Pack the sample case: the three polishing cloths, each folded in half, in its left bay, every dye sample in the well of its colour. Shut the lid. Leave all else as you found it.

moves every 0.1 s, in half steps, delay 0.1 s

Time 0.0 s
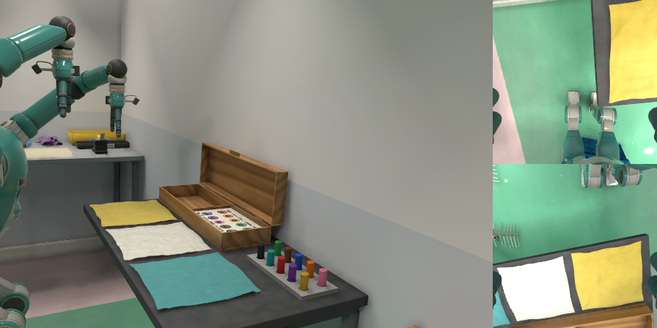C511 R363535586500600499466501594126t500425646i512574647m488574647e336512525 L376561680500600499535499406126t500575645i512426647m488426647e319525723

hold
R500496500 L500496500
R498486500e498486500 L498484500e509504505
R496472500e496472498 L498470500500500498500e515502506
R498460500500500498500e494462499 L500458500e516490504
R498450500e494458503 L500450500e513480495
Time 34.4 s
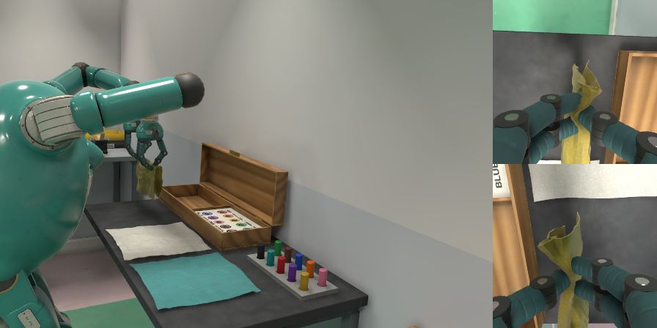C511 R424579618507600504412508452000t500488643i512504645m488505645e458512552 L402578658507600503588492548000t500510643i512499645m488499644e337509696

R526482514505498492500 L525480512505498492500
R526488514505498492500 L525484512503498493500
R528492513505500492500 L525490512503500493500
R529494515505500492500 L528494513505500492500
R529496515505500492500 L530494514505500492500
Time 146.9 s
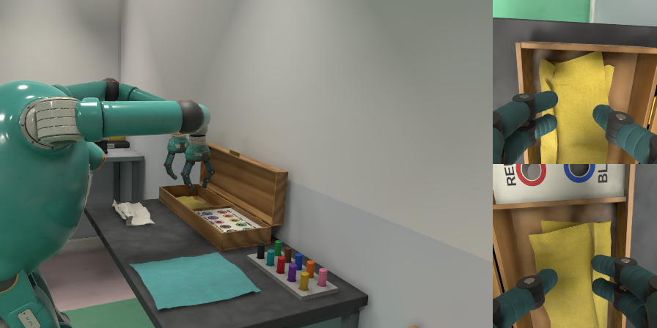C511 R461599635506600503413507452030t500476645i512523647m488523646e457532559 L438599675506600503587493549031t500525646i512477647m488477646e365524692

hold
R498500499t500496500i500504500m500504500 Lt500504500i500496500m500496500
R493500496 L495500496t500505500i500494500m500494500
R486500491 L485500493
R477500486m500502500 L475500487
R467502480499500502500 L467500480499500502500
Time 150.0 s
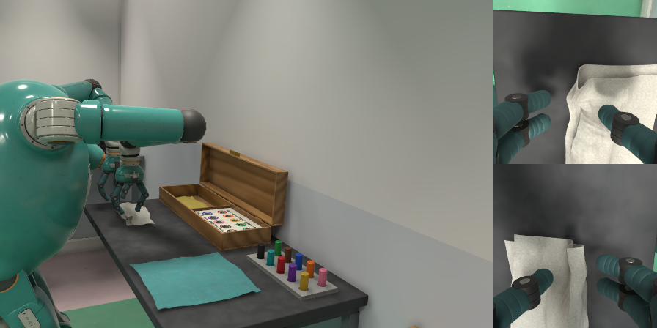C511 R407614604500600500412500452038t500472646i512527647m488527647e460538554 L384615644500600500587500549041t500530646i512471647m488471647e343526699

R502510501 L502510501
R500518500 L500518500
R499522502 L500522500
R500522500 L502524501
R502522501 L501522503
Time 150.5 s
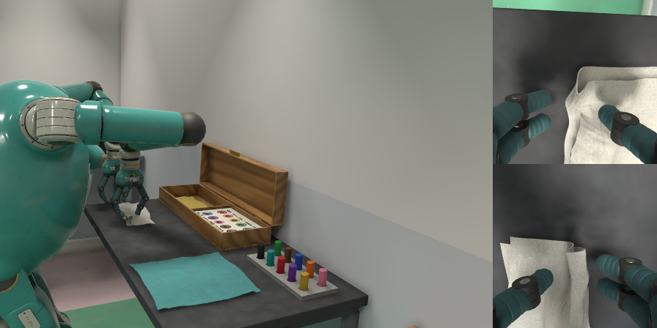C511 R408619604500600500412500452038t500472646i512527647m488527647e459541554 L385619645500600500587500549041t500530646i512471647m488471647e345529699

R502518501 L499518502
R500514500 L500512500
hold
L500502500
hold
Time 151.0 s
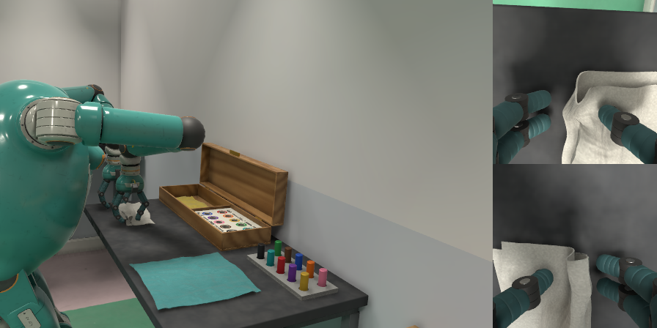C511 R408622604500600500412500452038t500472646i512527647m488527647e459543554 L385623645500600500587500549041t500530646i512471647m488471647e345531699

hold
Rt500505500i500495500m500495500 Lt500494500i500505500m500505500
hold
Rt500505500i500495500m500495500 Lt500494500i500505500m500505500
Rt500505500i500495500m500495500 Lt500494500i500505500m500505500
Rt500505500i500495500m500495500 Lt500494500i500505500m500505500
Rt500505500i500495500m500495500 Lt500494500i500505500m500505500
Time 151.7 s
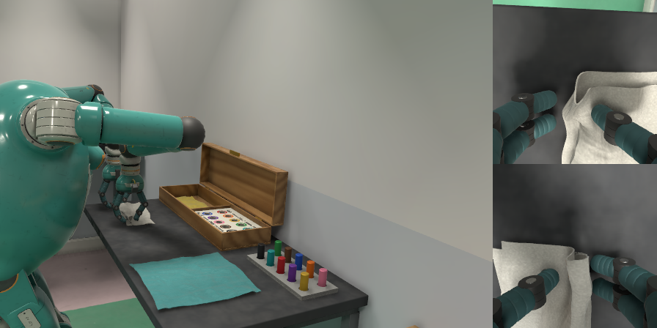C511 R408622604500600500412500452025t500479645i512520647m488521647e459543554 L385623645500600500587500549027t500521646i512478647m488478647e345531699

Rt500505500i500495500m500495500 Lt500494500i500505500m500505500
Rt500505500i500495500m500495500 Lt500494500i500505500m500505500
Rt500505500i500495500m500495500 Lt500494500i500505500m500505500
Rt500505500i500494500m500495500 Lt500494500i500506500m500505500
Rt500505500i500494500m500495500 Lt500494500i500506500m500505500
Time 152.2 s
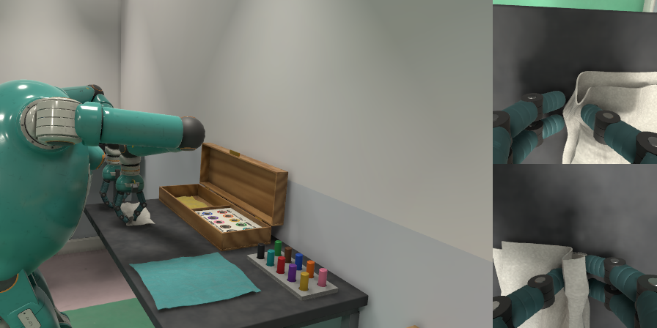C511 R408622604500600500412500452010t500487645i512513647m488513647e459543554 L385623645500600500587500549010t500512646i512485647m488485647e345531699

Rt500505500i500494500m500495500 Lt500494500i500506500m500505500
Rt500505500i500494500m500495500 Lt500494500i500506500m500505500
Rt500505500i500494500m500494500 Lt500494500i500506500m500505500
Rt500506499i500493499m500494499 Lt500498499i500507499m500506499
Rt500502499i500492498m500493499 Li500508498m500507499
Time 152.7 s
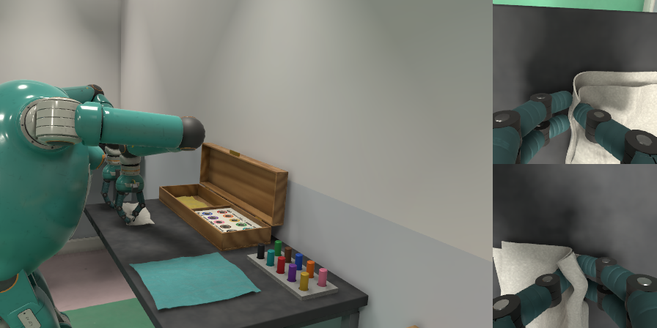C511 R408622604500600500412500452000t500491647i512508649m488508648e459543554 L385622645500600500587500549001t500507647i512490648m488489648e345531699

Ri500495498m500493499 L500502500i500504498m500508499
Rt500513494i500488494m500491496 Lm500508499
Rt500523489i500481491m500485492 Li500504498m500503498
Rt500529483i500476487m500480488 Lt500487494i500511496m500509496
Lt500478488i500518492m500516492
Rm500480489 Lt500471483i500523488m500522488
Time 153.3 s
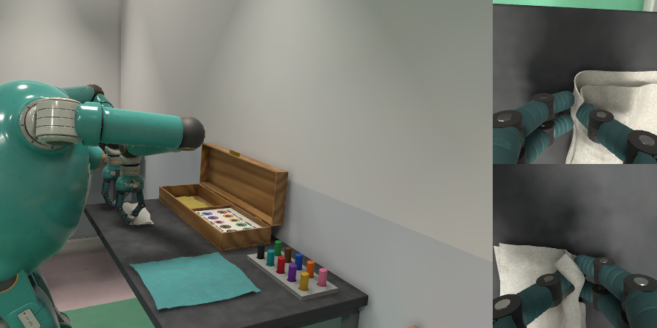C511 R408622604500600500412500452000t500491646i512507648m488505647e459543554 L385622645500600500587500549000t500509647i512492648m488492647e345531699

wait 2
R500496500 L500498500t500472483
R502492501e501486503 L500492500
R502484501 L501484503
R501478503 L503478503
R503474503 L505474504
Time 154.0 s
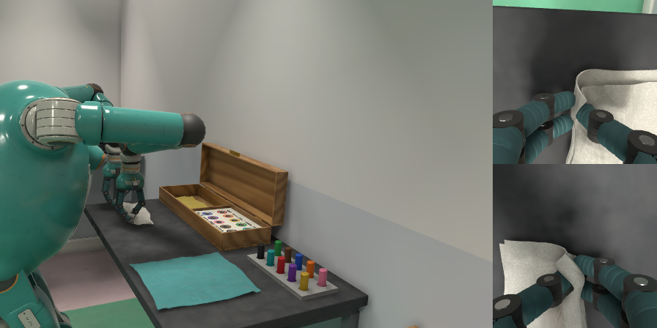C511 R408619605500600500412500452000t500492646i512507648m488505647e459540554 L385619645501600500587500549000t500509647i512492647m488491648e345529699

R507470504 L506470502
R509468505 L508468503
R509468505 L509468505
R509470505 L510470508e497474495
R510470508 L512470508
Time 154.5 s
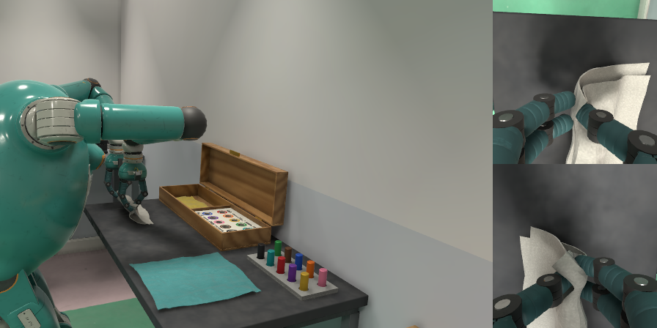C511 R410611606500600500412500452000t500492646i512507648m488505647e460534553 L387611646501600500587500549000t500509647i512493647m488491648e343523699

R515472507 L515470507
R516472508 L516472508
R514470509 L516472510
R514470509 L515470511
R516472510 L516470510
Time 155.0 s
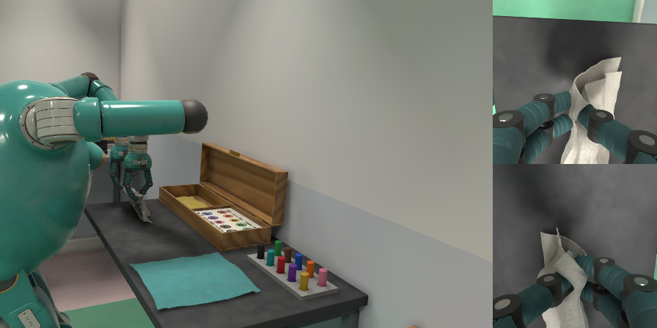C511 R414603608500600500412500452000t500492646i512507648m488505647e461530552 L391603649501600500587500549000t500509647i512493647m488491648e341519698

R516472508 L516472508
R515472507501500498500 L516472510502500501500
R514470509 L516472510503500499500
R514470509501500498500 L516472510
R516472508501500496500 L516472510501500496500
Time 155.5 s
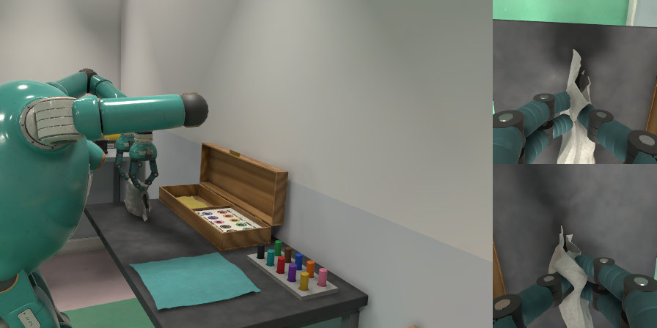C511 R418595611501600500412501452000t500492646i512507648m488505647e461525551 L396595651501600500587499549000t500509647i512493647m488491648e341515697

R516472508503500497500 L516472508501500496500
R514472509503500497500 L515470507503500497500
R514472509501500496500 L514472509503500497500
R516474508502500494500 L516472510503500497500
R515478507 L514476509501500496500
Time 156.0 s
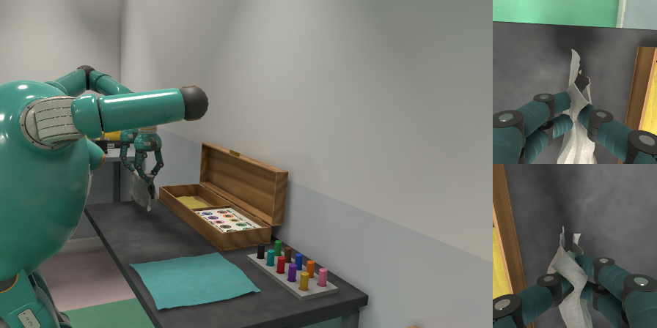C511 R422587613505600503412506452000t500492646i512507648m488505647e461520550 L400587653505600503587495549000t500509647i512493647m488492647e340512697

R511480506 L513480506501500496500
R509486505501500498500 L509486505
R505490504 L506492502
R504496501 L502496501
hold
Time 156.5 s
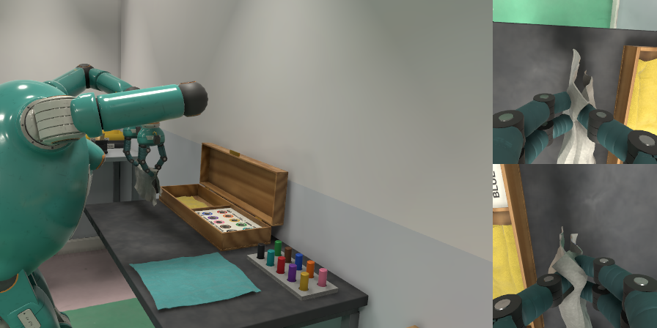C511 R424584614506600503413507452000t500492646i512507648m488505647e460518549 L402584654506600503587493549000t500509647i512493647m488492647e340511696

hold
hold
hold
hold
hold
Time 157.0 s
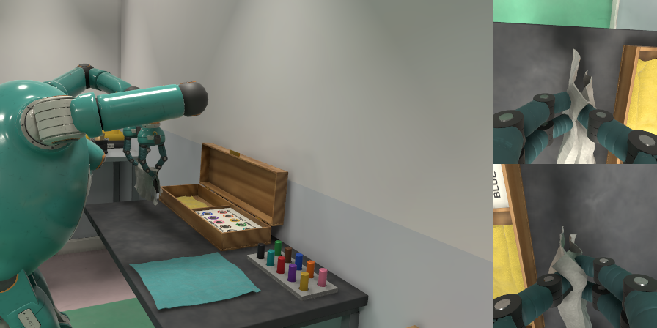C511 R424584614506600503413507452000t500492646i512507648m488505647e460518549 L402584654506600503587493549000t500509647i512493647m488492647e340511696

E502500
E519501
E549503
E581505
E601506
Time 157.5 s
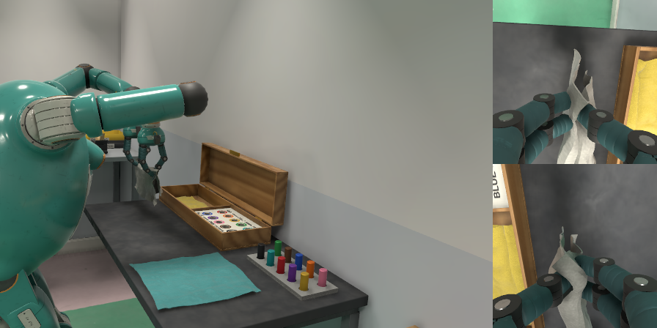C511 R424584614506600503413507452000t500492646i512507648m488505647e460519549 L402584654506600503587493549000t500509647i512493647m488492647e340511696

E601506
E580505
hold
hold
hold
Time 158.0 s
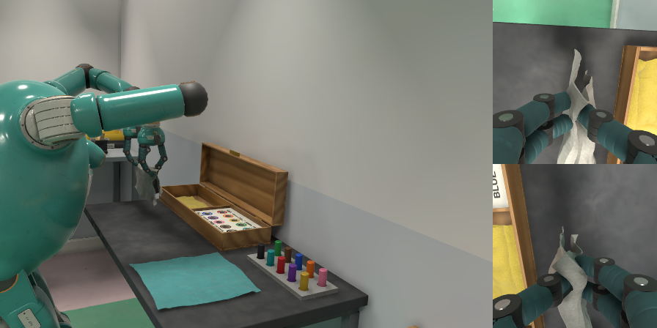C511 R424584614506600503413507452000t500492646i512507648m488505647e460519549 L402584654506600503587493549000t500509647i512493647m488492647e340511696

hold
hold
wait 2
R504498502502500499500 L504498502502500499500
R508494504 L508496504
R512490505502500499500 L514492507502500499500
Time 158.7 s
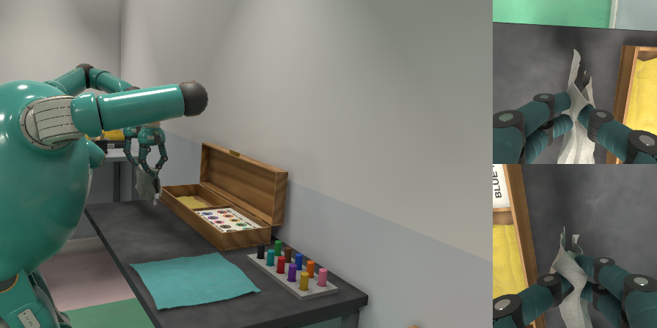C511 R425583614507600504413508452000t500492646i512507648m488505647e460518549 L403583655507600504587492549000t500509647i512493647m488492647e340511696

R518488509502500499500 L519490508500500497500e505488496
R523486512502500496500 L524486511502500496500e507492496
R527484514503500495500 L529484513503500495500e510496497
R530486514503500495500 L530488514e512498498
R530486514 L531488513502500496500
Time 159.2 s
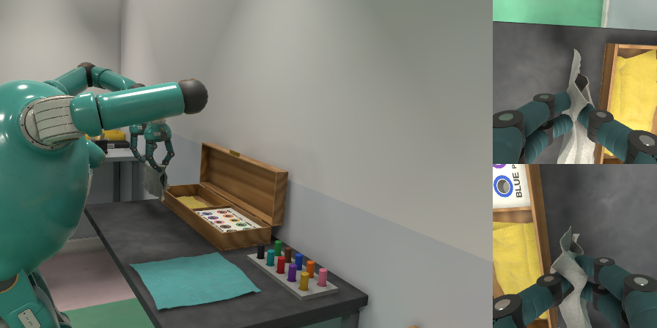C511 R432579618510599506413512452000t500492646i512507648m488505647e460516548 L410580658510599505587489548000t500509647i512493647m488492647e343510695

R530494514502500496500 L530494514502500496500
R531496516503500495500 L531496516503500495500
R531498516503500495500 L533498515503500495500
R533500515502500496500 L533500515503500495500
R534500516502500496500 L533500515502500496500
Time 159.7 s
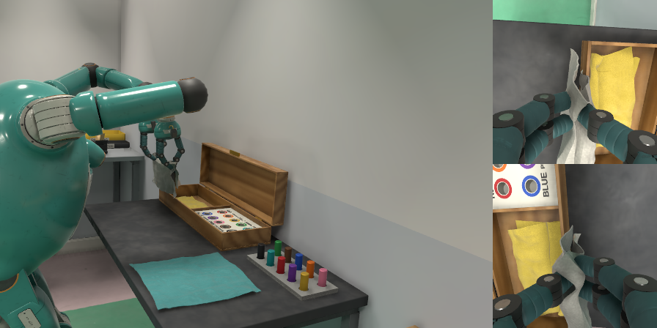C511 R440579622514599508413516453000t500492646i512507648m488505647e460516548 L418579662514599508586484548000t500509647i512493647m488492647e347510695

R532500517503500495500 L533500515502500496500
R532502517 L534502516503500495500
R532502517502500496500 L532502517503500495500
R532502517503500495500 L531502516502500496500
R532502517503500495500 L531502516502500496500
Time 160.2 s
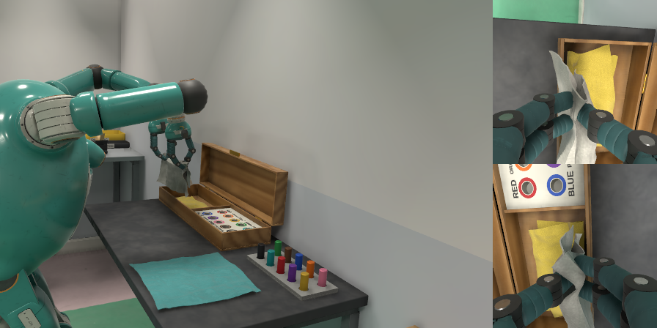C511 R449579626518598510414520453000t500492646i512507648m488505647e460517549 L427579666518598510586480548000t500509647i512493647m488492647e351512694

R533504515502500496500 L531502516502500496500e516496495
R533504515502500496500 L533500515502500496500m500522489e516496495
R530504514503500495500 L531500513503500495500
R528504516 L528502516503500495500
R525510515502500496500 L527508514502500496500
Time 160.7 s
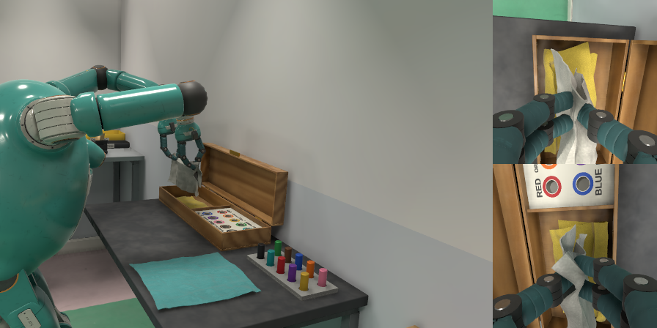C511 R458580630521597512415524453000t500492646i512507648m488505647e460519550 L435579671521597512585476547000t500509647i512493647m488492647e355512693

R524516514503500495500 L527514514502500496500
R523522512 L524520514502500496500
R523526512503500497500 L523524512503500495500
R523528512502500496500 L523526512503500495500
R523530512503500495500 L524526514502500496500
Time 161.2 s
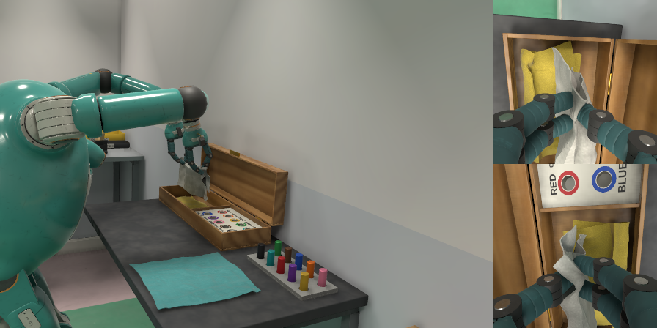C511 R464586634525596514416528454000t500492646i512507648m488505647e460522552 L442585674525596514584471547000t500509647i512493647m488492647e359516693

R523526515503500495500 L526524513502500496500
R525520515503500495500 L526520513503500495500
R527516514504500492500 L527516514505500491500
R527512514505500491500 L527512514505500488500
R527510517508500488500 L528508516505500488500
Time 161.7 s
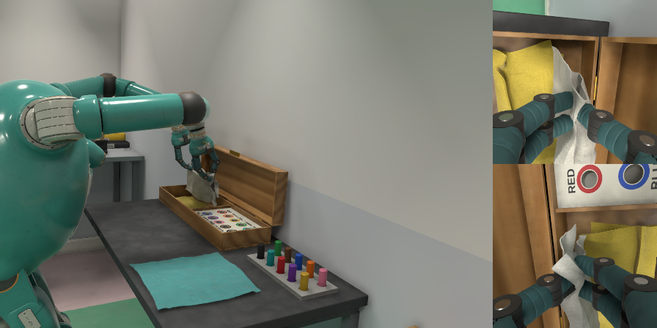C511 R471591638531594517418535455000t500492646i512507648m488505647e459526554 L450590678531593517582464545000t500509647i512493647m488492647e363520692

R528508516508500488500 L528508516505500488500
R527506514507500489500 L527506514507500489500
R523504512505500491500 L522504511505500491500
R516502510504500492500 L515502509504500492500
R511500507 L511502507
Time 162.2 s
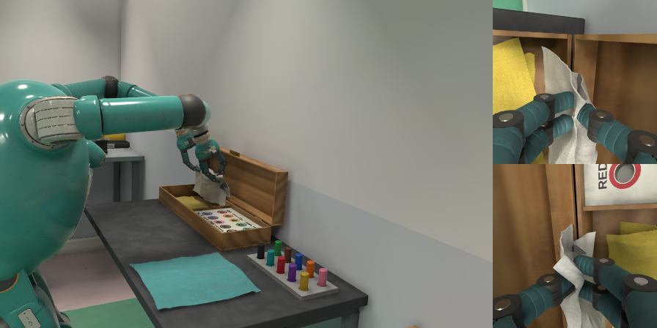C511 R478593642539589522422545457000t500492646i512507648m488505647e459528555 L456591682540589521578455543000t500509647i512493647m488492647e364522692

hold
hold
R500500500
hold
hold
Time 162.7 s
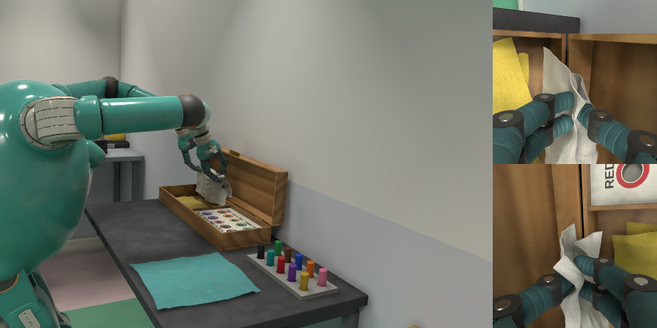C511 R479593642540589522422545457000t500492646i512507648m488505647e458528556 L457591682540589522578454543000t500509647i512493647m488492647e365522692

hold
R500502500 L500502500
R500506500 L500506500
R500510500498500501500 L500510500500500503500
R500514500498500504500 L500514500498500504500e507498496
R499518498497500505500e498504504 L500518500498500504500
R497520500497500505500 L499520498498500504500
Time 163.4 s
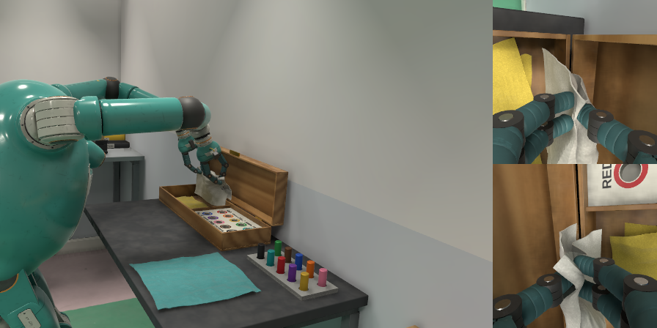C511 R479596642537590521421543456000t500492646i512507648m488505647e458529556 L457594682538590521579457544000t500509647i512493647m488492647e366522692

R496518498497500505500 L497520497497500505500
R495518497497500505500 L496520498497500505500
R493516495498500507500 L496518498497500505500
R491514495498500507500 L492516496497500505500
R489514493497500505500 L488514495497500505500
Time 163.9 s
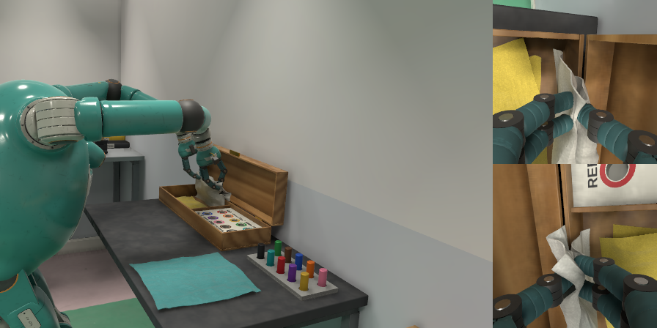C511 R477600641532593518419537455000t500492646i512507648m488505647e458531557 L455600682533593518581462545000t500509647i512493647m488492647e367525691

R485514491497500505500 L485514491498500507500
R484516493497500505500 L485516491498500507500
R485514491495500507500 L485516491497500505500
R486516493496500508500 L485516491495500507500
R488514495496500508500 L486514493496500508500
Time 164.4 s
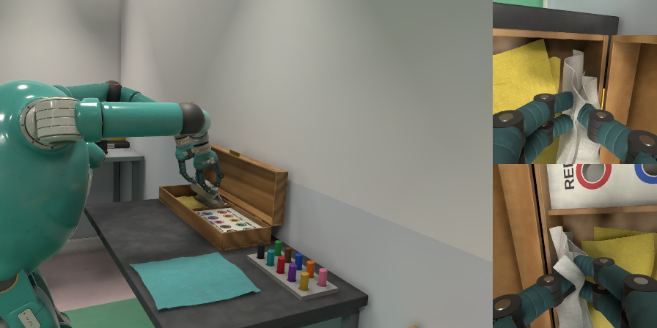C511 R473604639527595515417531454000t500492646i512507648m488505647e458533557 L451604679528595515583468546000t500509647i512493647m488492647e367526691

R486514493495500507500 L488514495496500508500
R486514493495500507500 L488514495495500507500
R489516493496500508500 L486516493495500507500
R489514493496500508500 L488516492496500508500
R489514493496500508500 L488516492496500508500
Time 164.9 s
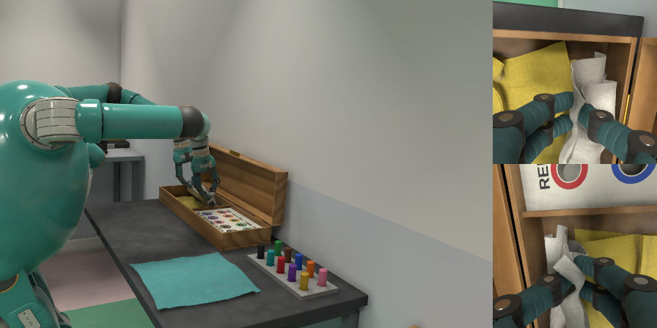C511 R469608637520597511415523453000t500492646i512507648m488505647e458536557 L448608677521597511585476547000t500509647i512493647m488492647e368528691

R488514495495500507500 L486514493496500508500
R486514493495500507500 L486514496495500509500
R486514493496500508500 L488514495495500509500
R489514493496500508500 L488514492496500508500
R489514493495500509500 L488514492495500509500
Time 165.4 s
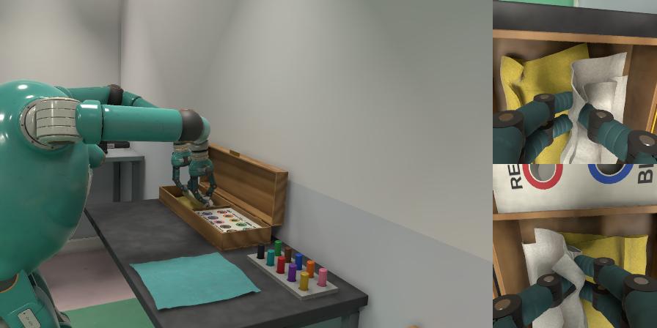C511 R466612635513599507413515452000t500492646i512507648m488505647e457539558 L444612675513599507586485548000t500509647i512493647m488492648e369530691

R486514493495500509500 L486516493495500509500
R486516493495500509500 L486516493495500509500
R486514493495500509500 L488514495495500509500
R489514493495500509500 L488514495495500509500
R491512495496500508500 L489512493496500508500
